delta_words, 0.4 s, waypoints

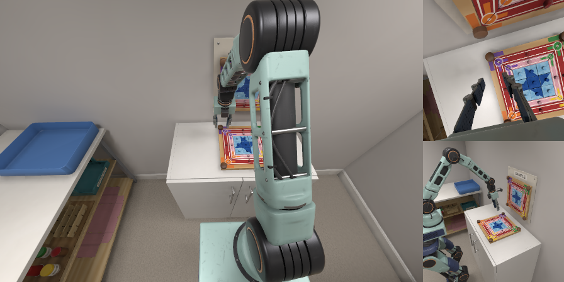R 57 582 597, -1 98 21, 100 0 3, 50. Base. Camera 1509, 0 77 63, 100 0 0

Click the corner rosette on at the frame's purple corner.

R right 2 up 35 near 67 tipaway 0
